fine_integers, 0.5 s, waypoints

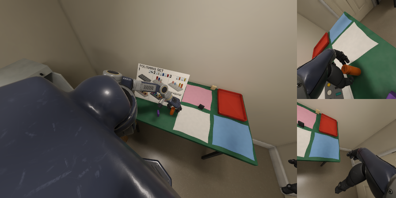R 461 -239 310, 0 0 -100, 100 0 0, 96, tips 15 -12 123, 21 106 124, 4 106 125, -13 107 122, -28 104 102. L 487 267 67, 12 7 -99, -50 87 0, 44, tips 15 -17 124, 24 -76 125, 7 -76 125, -10 -40 66, -21 -39 60. Base. Head 52 52. Camera 80 59 736, 38 48 -79, 79 -62 0
46075,-23939,30961,-22197,-22197,13,9600,1494,-1203,12306,2111,10564,12424,394,10633,12532,-1255,10668,12163,-2815,10436,10223,48691,26666,6677,-7719,29057,499,4418,1472,-1695,12387,2420,-7604,12506,668,-7622,12527,-984,-4020,6589,-2112,-3884,5960,0,0,0,9060,9088

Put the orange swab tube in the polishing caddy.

46073,-23902,30973,-22191,-22198,3,9600,1492,-1201,12307,2113,10562,12425,394,10631,12533,-1256,10666,12164,-2816,10434,10224,48693,26695,6694,-7880,29005,487,2839,1481,-2417,12390,2419,-6743,12505,665,-6647,12526,-986,-4019,6593,-2149,-3888,5918,-49,-67,3,8999,9071
